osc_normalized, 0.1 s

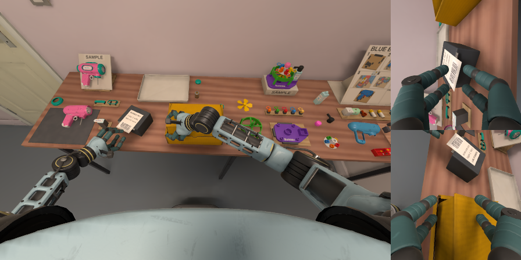R 467 100 137, 33 61 -72, 91 -2 41, 59, tips 18 -38 131, 19 38 131, -19 43 131, -19 -41 131. L 449 343 98, 81 -41 -43, -46 1 -89, 22, tips 19 19 131, 19 -19 131, -19 -19 131, -19 19 131. Base. Head 0 60. Camera 119 2 710, 50 0 -87, 0 -100 0

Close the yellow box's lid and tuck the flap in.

[-0.006, 0.000, -0.006, -0.008, 0.108, 0.000, -0.07, 0.000, 0.000, 0.000, 0.000, 0.000, 0.000, 0.000, -0.014, 0.000, 0.000, 0.000, 0.000, 0.003, 0.029, -0.007, 0.059, -0.008, -0.024, 0.61, 0.000, 0.000, 0.000, 0.000, 0.000, 0.000, 0.000, 0.000, 0.000, 0.000, 0.000, 0.000, 0.000, 0.000, 0.000, 0.000, 0.000]
